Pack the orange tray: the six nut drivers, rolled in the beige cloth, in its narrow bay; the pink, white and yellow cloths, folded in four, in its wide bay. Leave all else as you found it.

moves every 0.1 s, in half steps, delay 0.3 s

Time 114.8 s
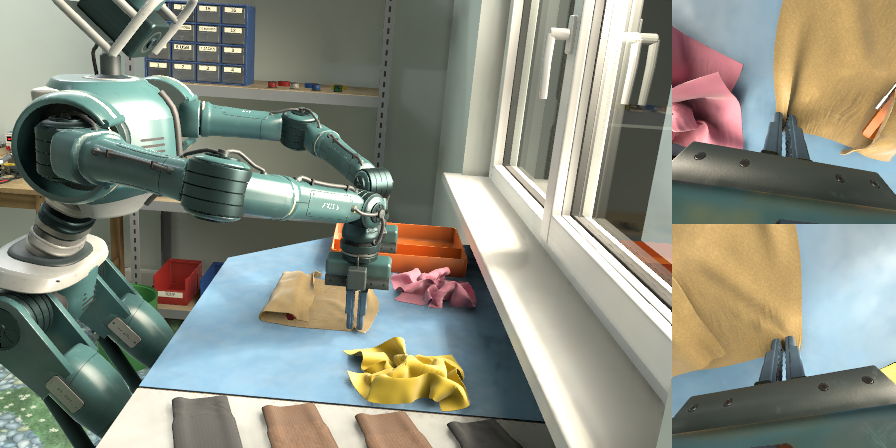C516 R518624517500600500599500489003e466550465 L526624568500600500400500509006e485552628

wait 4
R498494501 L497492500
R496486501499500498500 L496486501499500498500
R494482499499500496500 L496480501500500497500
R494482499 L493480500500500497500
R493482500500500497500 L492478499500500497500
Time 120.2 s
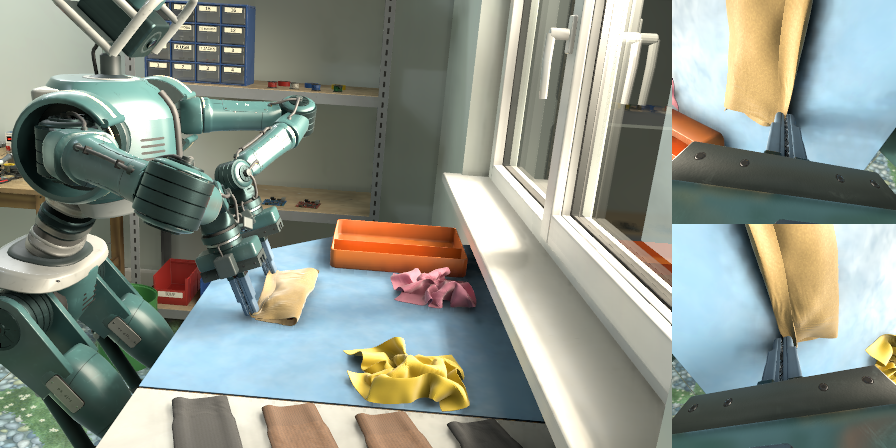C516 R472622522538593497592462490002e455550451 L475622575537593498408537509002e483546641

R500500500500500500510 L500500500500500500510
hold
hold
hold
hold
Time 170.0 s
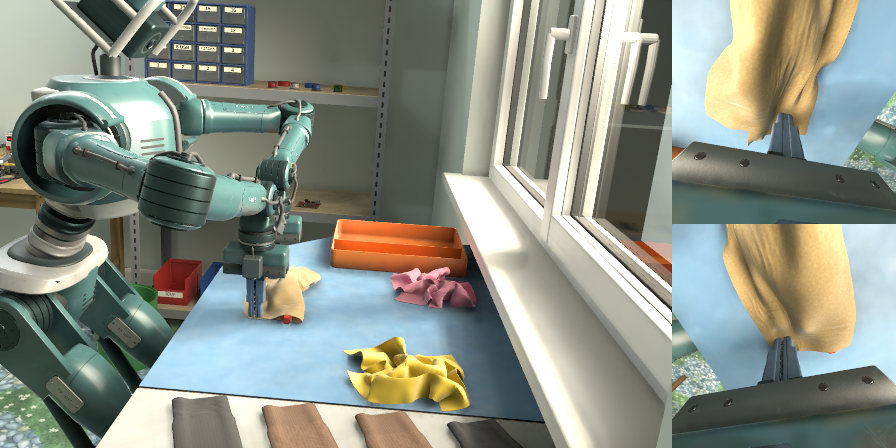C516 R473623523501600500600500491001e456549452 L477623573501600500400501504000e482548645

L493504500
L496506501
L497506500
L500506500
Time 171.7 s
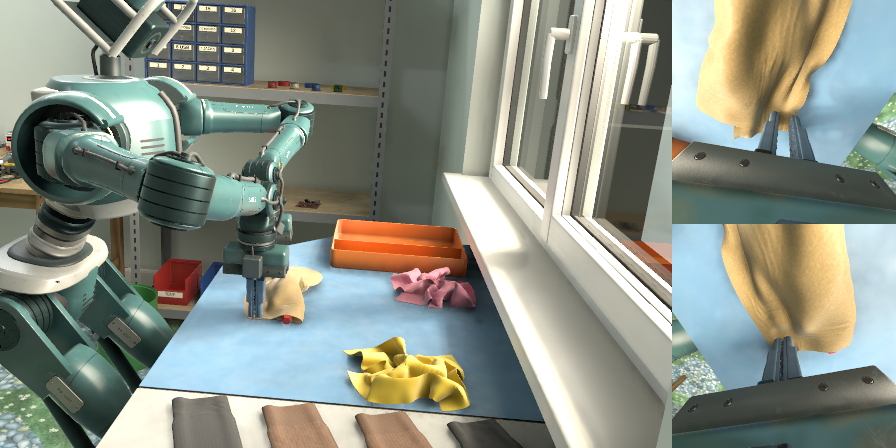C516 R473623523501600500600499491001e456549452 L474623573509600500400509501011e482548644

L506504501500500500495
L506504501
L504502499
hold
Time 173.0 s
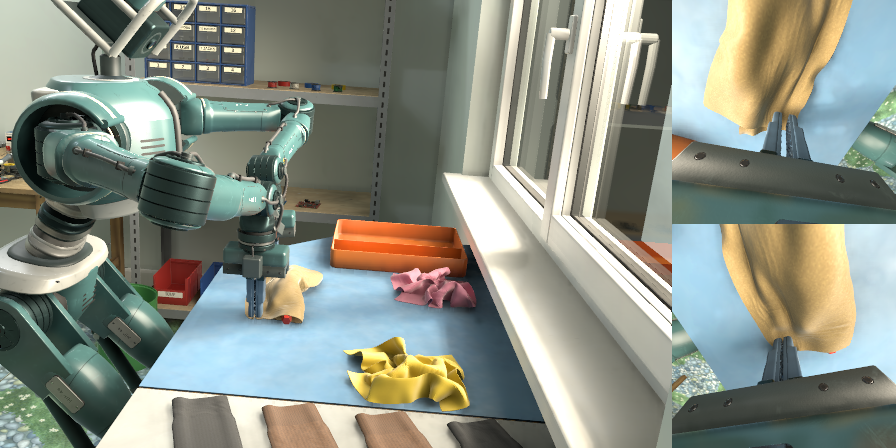C516 R473623523500600500600500491001e456549452 L475621573507600499400507500008e482547645

L514498499500504507500
L510498500
hold
hold
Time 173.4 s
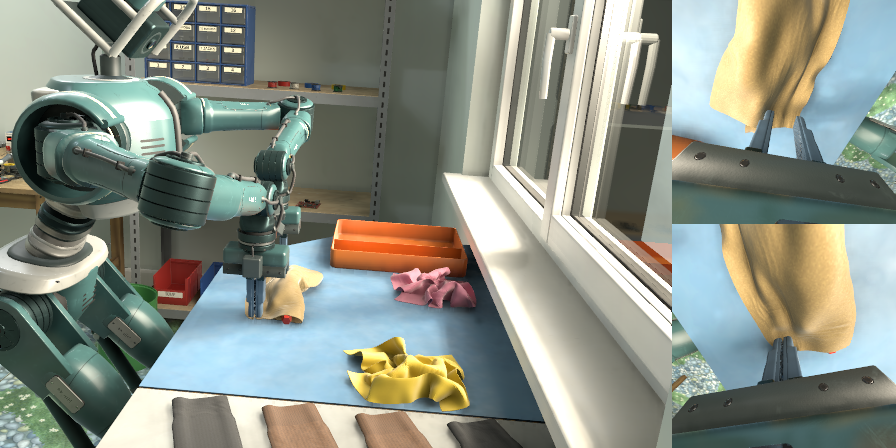C516 R473623523501600500600500491001e456549452 L476619572503600500400503502028e481546645

L500502500500486500500e501494494
L497502500500472500500
L496500498500466500500
L496500501500464500503
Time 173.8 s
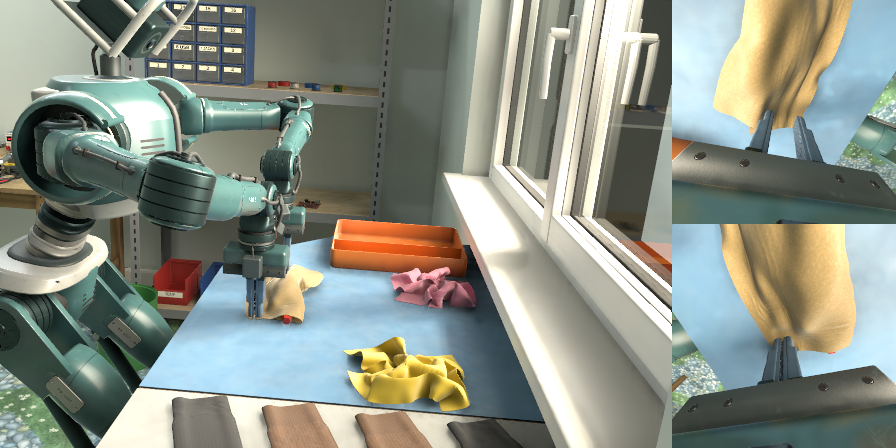C516 R473623523501600500600500491001e456549452 L478618572500600500400500504028e481546645

L496502501500464500503
L496502498500464500500
L496500498500466500500
L497500500500466500500
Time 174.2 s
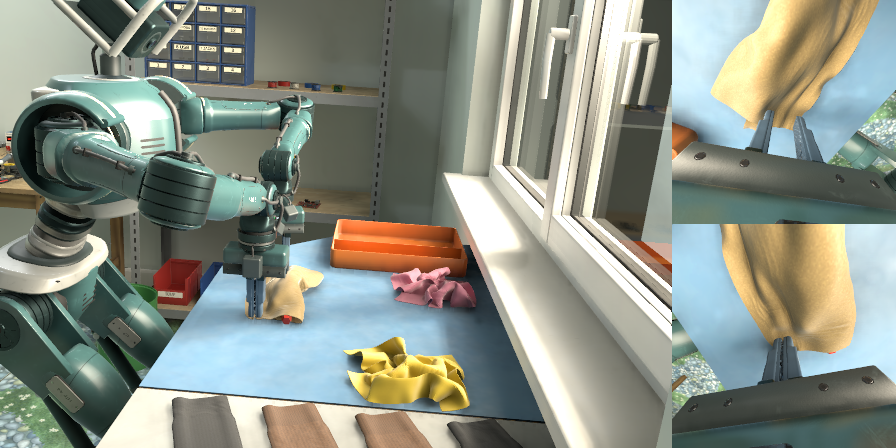C516 R473623523501600500600500491001e456549452 L477618572500600500402500480031e481546645

L496502501500466500500
L494502499500466500500
L496500498500466500500
L497500500500466500503e500496500
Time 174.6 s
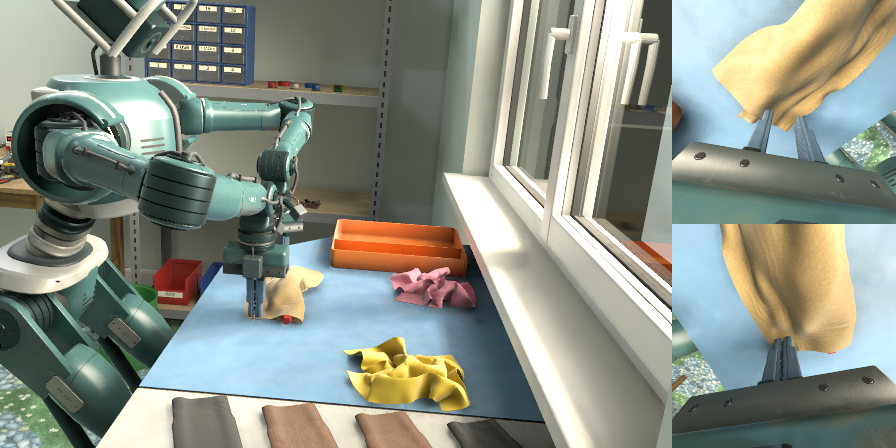C516 R473623523501600500600500491001e456549452 L476619572500600500411500454031e482547645

L497502500500464500500
L497502500500466500500
L497502500497466500500
L497502500497466500500
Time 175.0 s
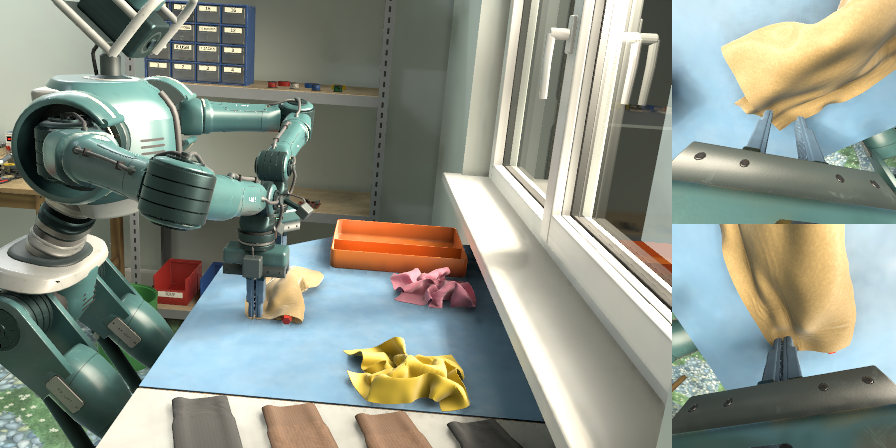C516 R473623523501600500600500491001e456549452 L475619572500600500426500432034e482548644

L496502498500468500500
L496502498501470502500
L497504500500470500500
L497504500500472500500
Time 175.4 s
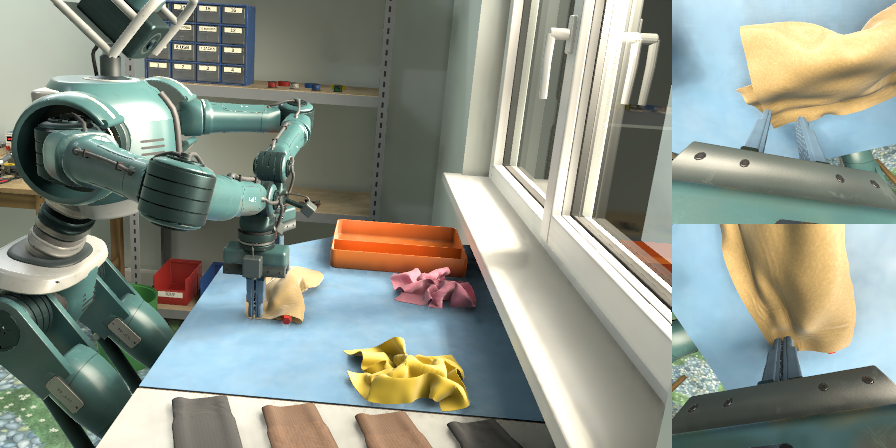C516 R473623523500600500600500491001e456550452 L475619572500600499447500415034e481549645

L497502500500474500500
L497502500500476500500
L498504501500478500500e500500500
L500504500500480500500
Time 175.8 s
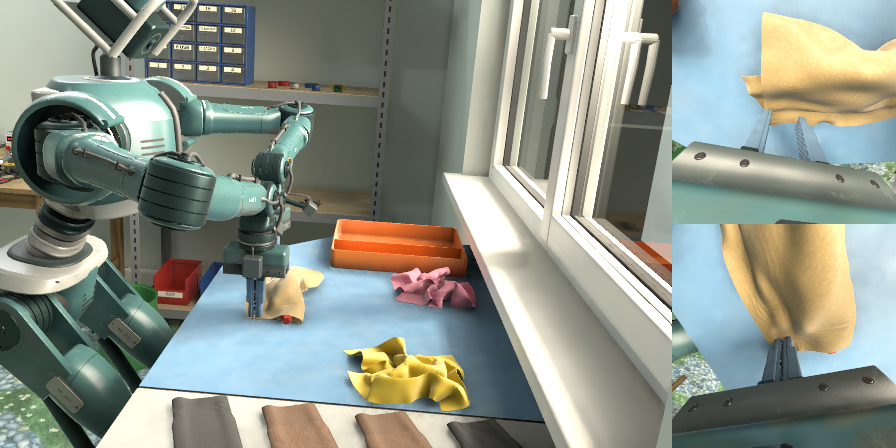C516 R473623523500600500600500491001e456550452 L474620572500600500465500406034e482550644

L502508499500484500500
L500512500500488500500
L500516500500492500500
L500516500500494500500
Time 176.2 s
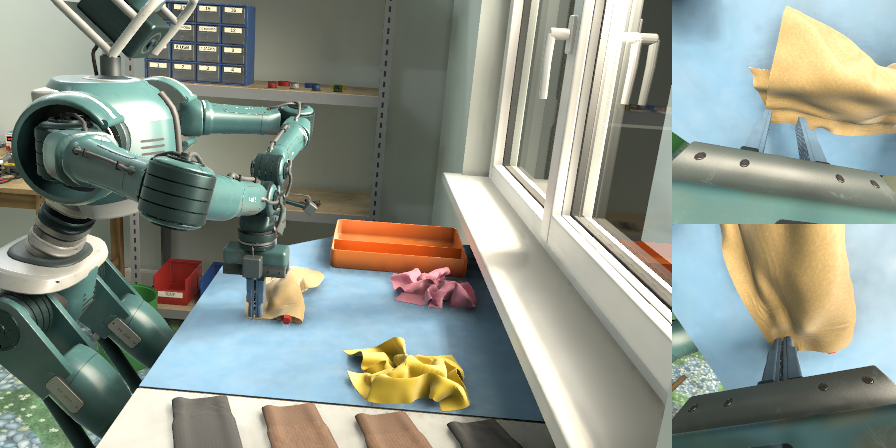C516 R473623523501600500600500491001e456549452 L474620572500600500484500401034e482550644

L500510500500496500500
hold
hold
hold
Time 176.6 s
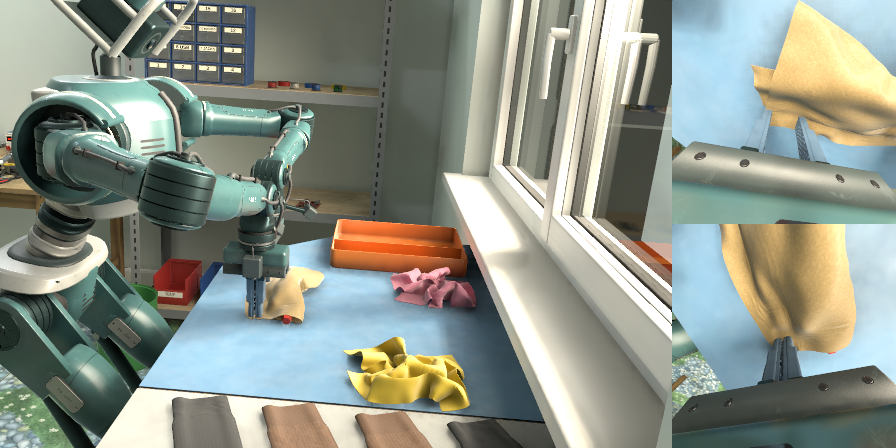C516 R473623523501600500600500491001e456549452 L474624572500600500492500400034e482552644

L500502500500500500496
L499502498
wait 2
L500502500498500501495
hold
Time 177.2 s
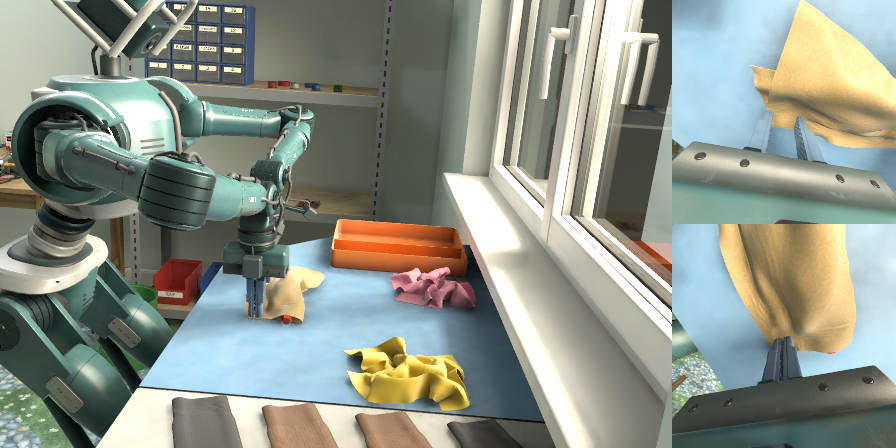C516 R473623523501600500600499491001e456549452 L474624572500600500493500400030e482552644

L500502497
hold
hold
L500502500500502500495
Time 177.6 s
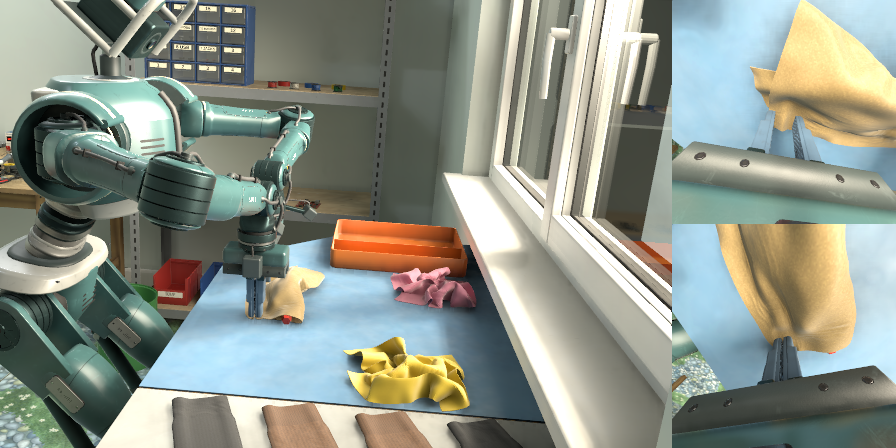C516 R473623523501600500600499491001e456549452 L474624572500600500493500400025e482552644

hold
hold
L500502500500500500500
L500502500500500500495
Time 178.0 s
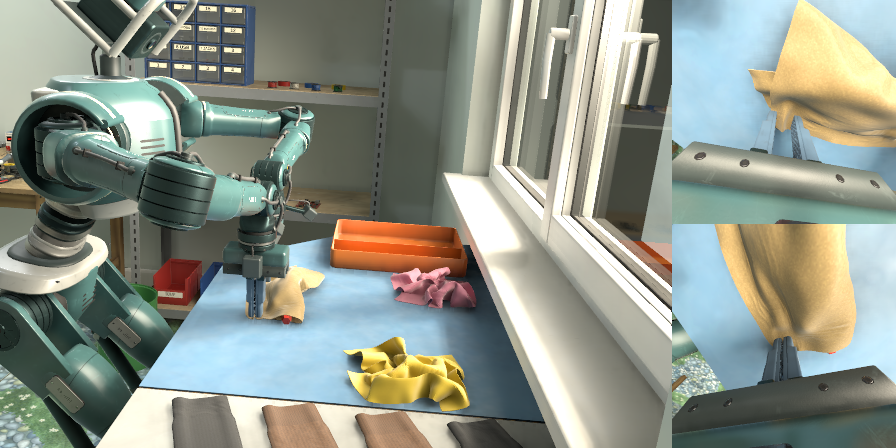C516 R473623523501600500600499491001e456549452 L474624571500600500493500400021e482552644

hold
L500502497
hold
hold
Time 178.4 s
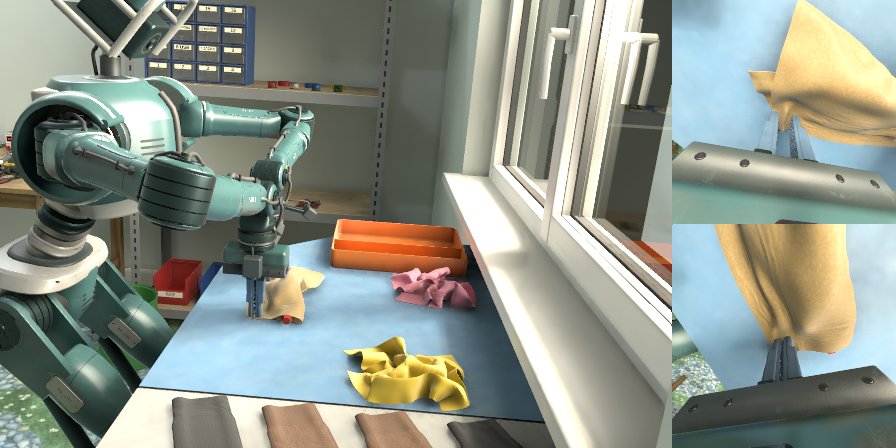C516 R473623523501600500600499491001e456549452 L474624571500600500493500400016e482552644

L500502500500500500495
hold
hold
hold
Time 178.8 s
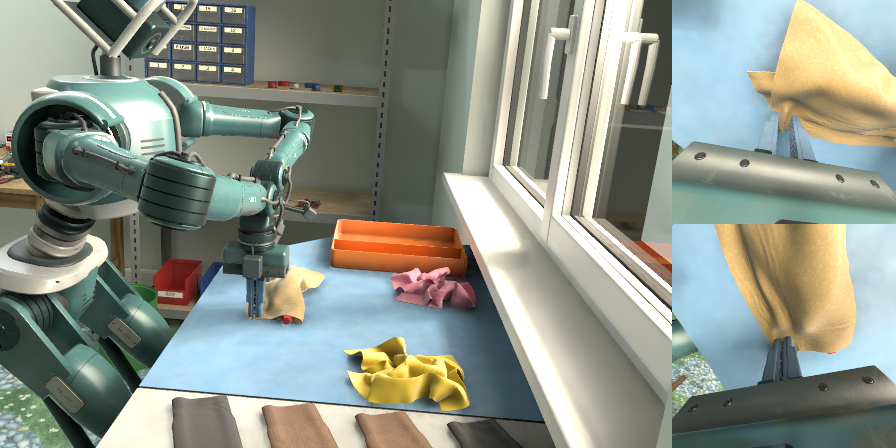C516 R473623523501600500600499491001e456549452 L474624571500600500493500400012e482552644

L499502498500502500497
hold
hold
hold
L502502499501500502495
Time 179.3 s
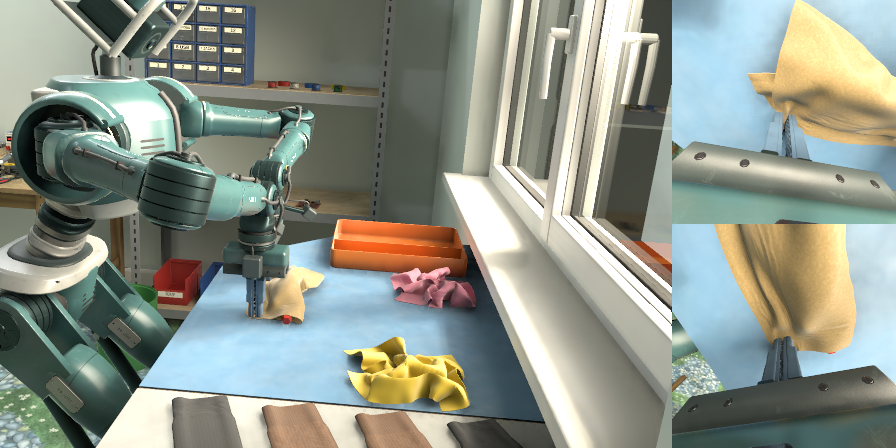C516 R473623523501600500600500491001e456549452 L473624571501600500492500400006e482552643

hold
hold
L499502498
hold
hold
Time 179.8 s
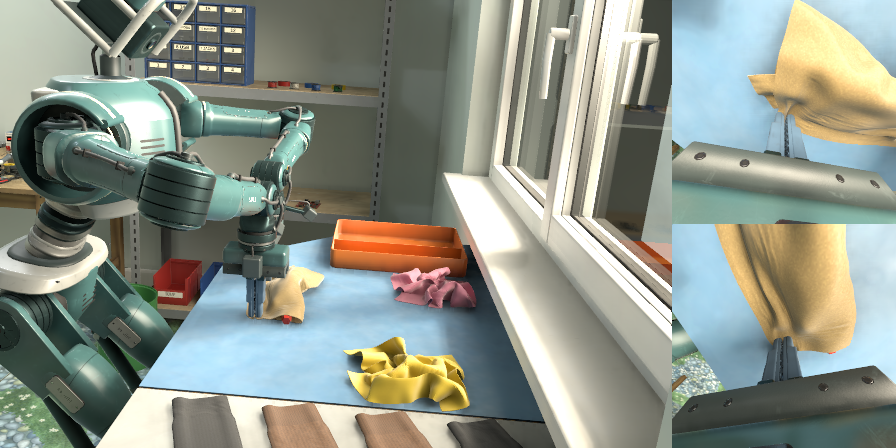C516 R473623523501600500600499491001e456549452 L474624571500600501493501400002e482552643

hold
R499494498 L502492499
R499484498 L503480500
R500476500 L503472500
R503474500 L503472500
R504472499 L506472501
R504472499 L507470500
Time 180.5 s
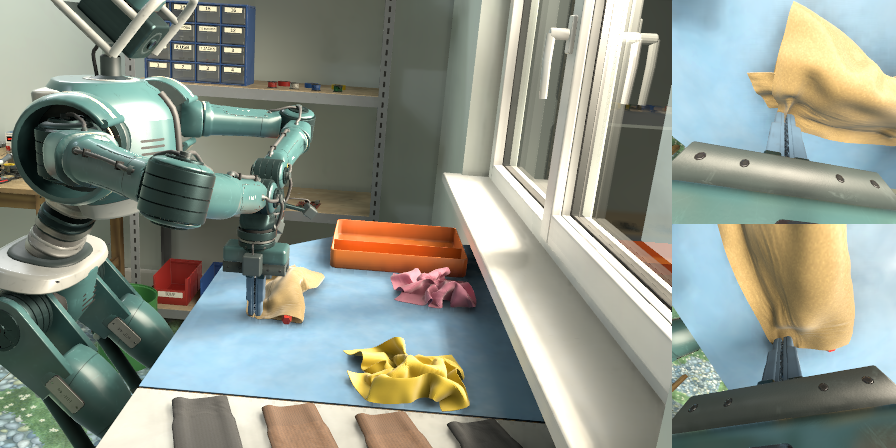C516 R473622523500600500600500491001e456549452 L474622571500600500492500400002e482552643

R510468500501500502500e497492500 L513464498498500501500e500474503
R517464499500500503500e501478502 L522460499500500503500
R522464499501500504500e503472508 L527458499501500504500
R527462499501500504500 L532458499501500504500
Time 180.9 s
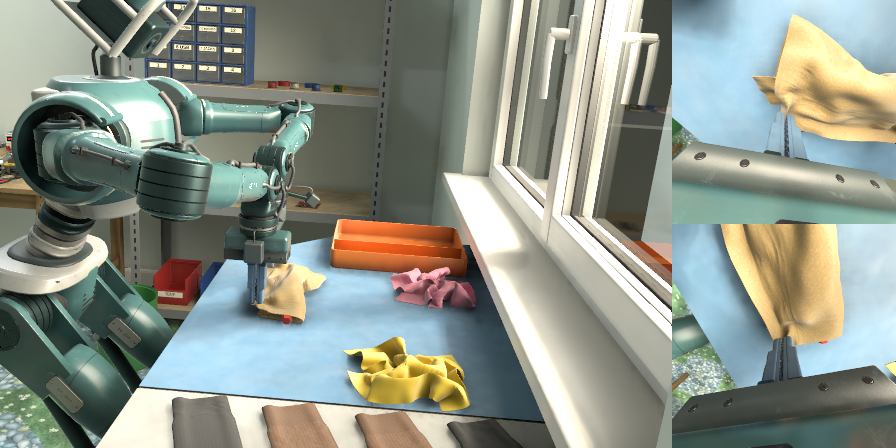C516 R474616523500600500600500491001e455546451 L475615571500600500492500400002e482548644

R532464499501500504500 L536460498501500504500
R533468497499500506500 L536464498501500504500
R536476498 L540474497501500504500
R540482497500500503500 L545482496500500503500
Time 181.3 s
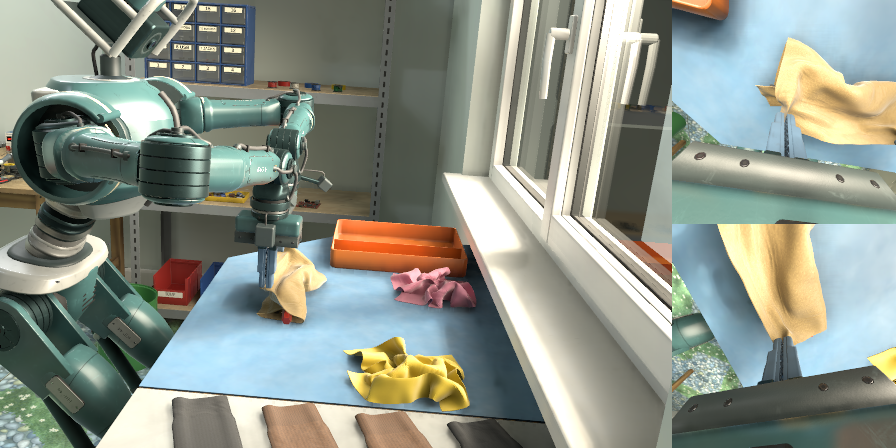C516 R479608523497600501600503491001e455541452 L481606570497600500492500400002e481543644

R544486494501500504500 L546486495500500503500
R546488495501500504500 L549486495501500504500
R546490495501500504500 L551488494501500504500
R545494496 L548494494500500503500
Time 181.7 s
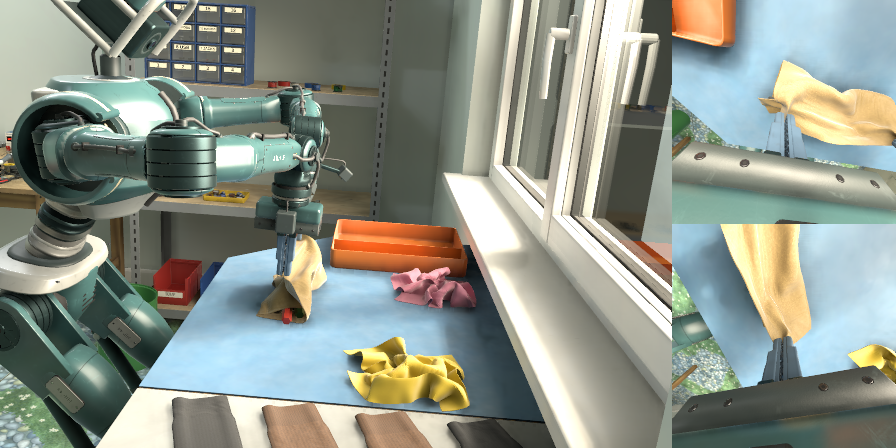C516 R487602522494600501599506491001e457539454 L490600570494600501493500400002e482541643

R544504494500500503500 L546504495500500503500
R542512496499500506500 L545512496501500504500e506506478
R540518497499500506500 L542520496499500506500e506504475
R539524495501500504500 L541526494499500506500e507510472
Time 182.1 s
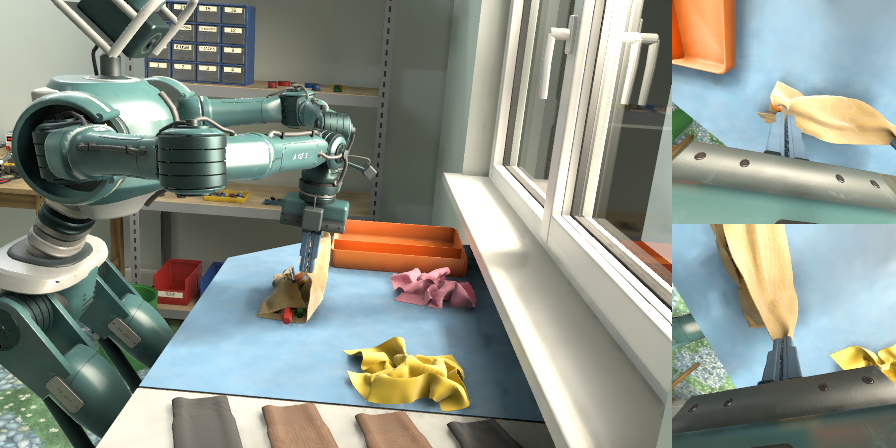C516 R497600521491600501599509491001e460540458 L501597568491600501493500400002e483541639

R538526494501500504500 L542530496501500504500e507518470
R536528495501500504500 L541532494501500504500
R536528495500500503500e518512527 L536532495
R535526496500500503500e515506526 L535530496500500503500
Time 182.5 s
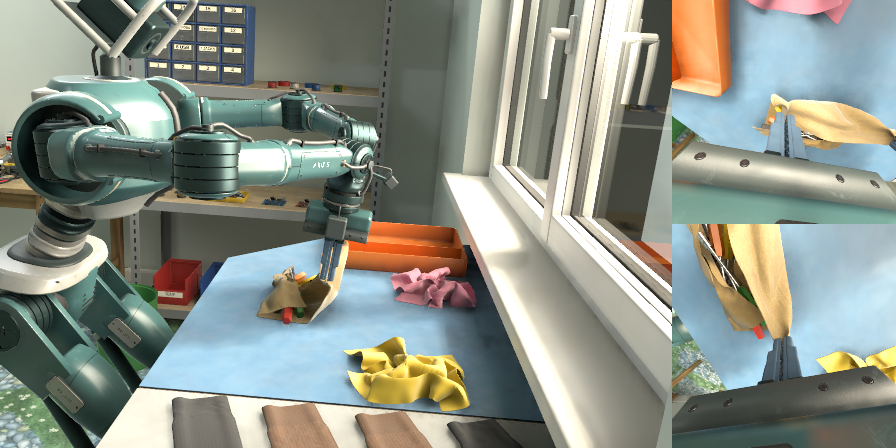C516 R506604520486599501599514491001e464542462 L510601567486599501492500400002e484543633

R530526497500500503500 L532530496500500503500
R528526497500500503500 L529530495500500503500
R525524496501500502500 L528528497500500503500
R524526499501500502500 L526526498501500502500
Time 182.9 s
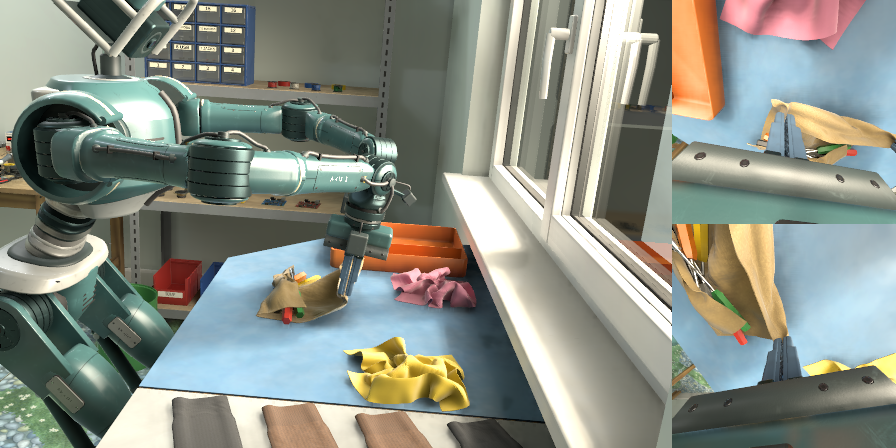C516 R513609519483599501598517491001e468545468 L518607566484599501492500400002e485547626

R525526496500500503500 L523528497501500502500
R523524497500500503500 L523528497
R522526499 L523528497500500503500
R519524498 L519526498
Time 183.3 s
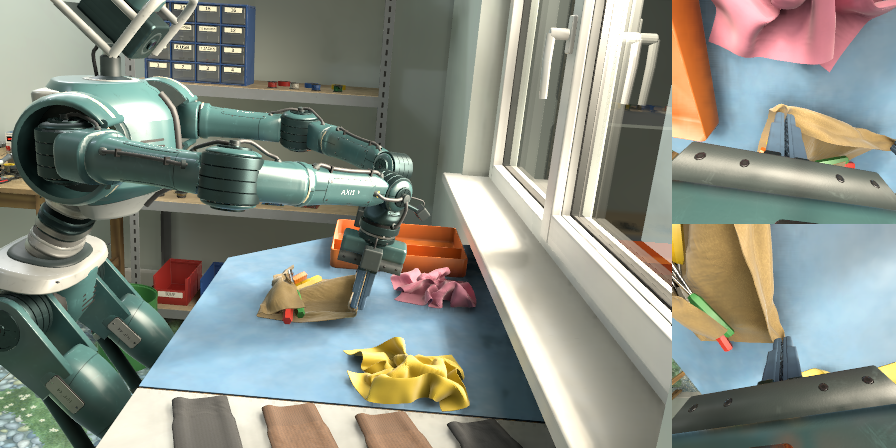C516 R520615518481598502598519491001e470549473 L525615565481598501492500400002e486552619

R512514499500500500500 L512516499
R504504499 L504506499
hold
hold
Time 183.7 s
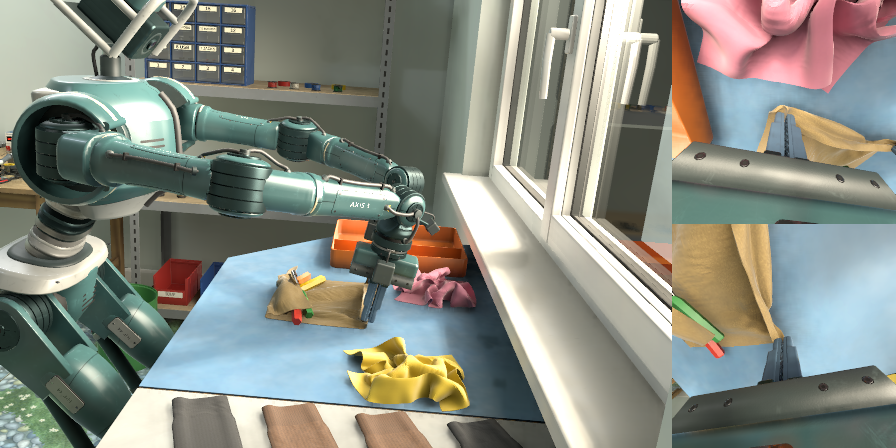C516 R524621517479598502597521491001e472552478 L530621565479598502492500400002e485556612

hold
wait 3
R502500499 L507502500499500496500
R504502499 L513502500500500493500
R506504501 L517504499500500490500
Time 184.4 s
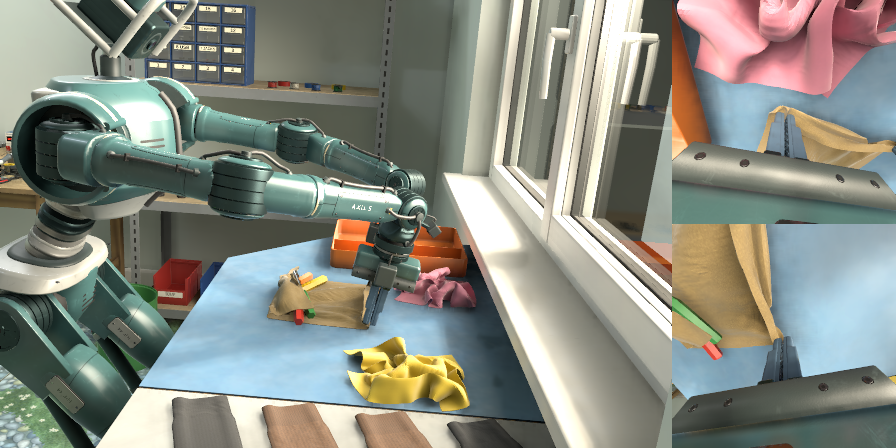C516 R525622517479598502597521491001e473553479 L530621564479598502492500400002e485556611

R506506501 L519504498500500490500
L517504499500500490500
R503504500 L514504499498500491500
hold
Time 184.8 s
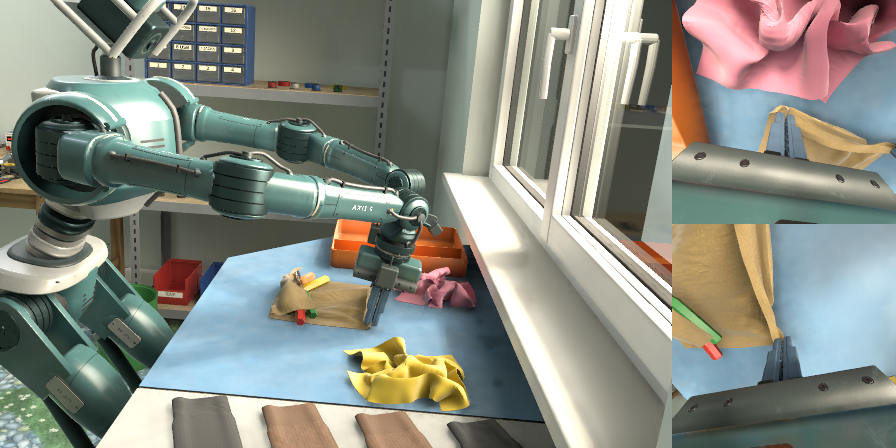C516 R525622517479598502597521491001e473553479 L532622564483598501492500400002e485556611

L504500499500500497500
L502500499
L499500498500500500500
hold
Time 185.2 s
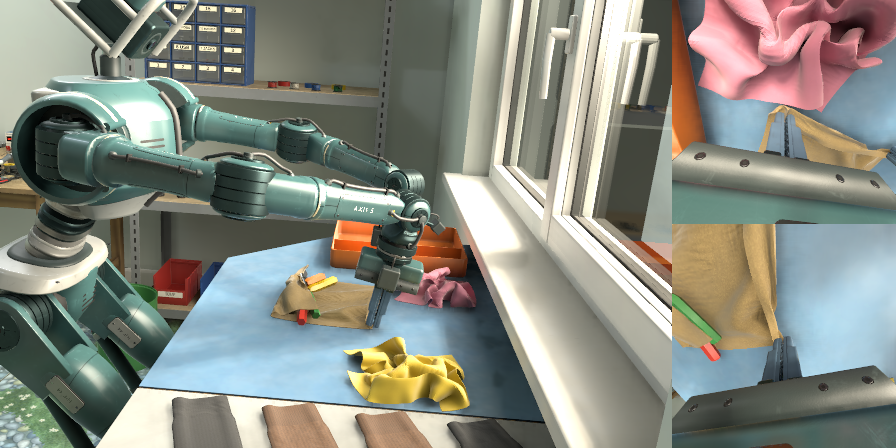C516 R526623517479598502597521491001e473553480 L535623564489599500492500400002e485556612

hold
R502502499500500500511 L500500500500500500512
hold
R500500500
hold
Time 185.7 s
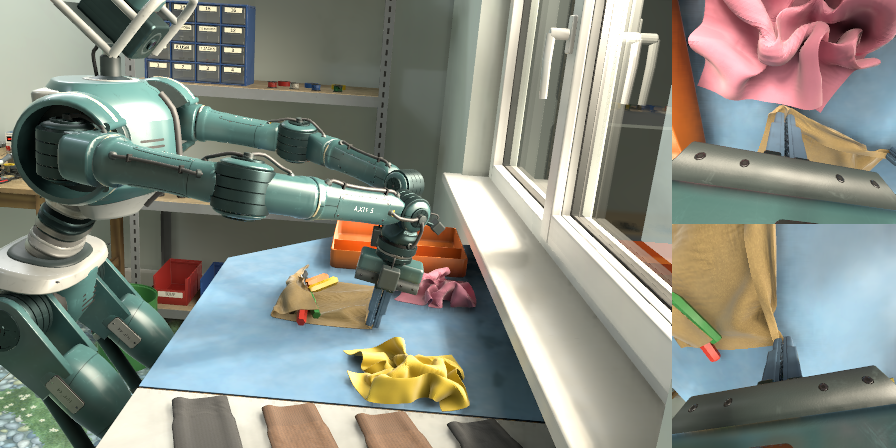C516 R526623517479598502597521491001e473553480 L535623564490599501492500400002e485556612

hold
hold
R509500498 L500492500
R517500499 L502484499
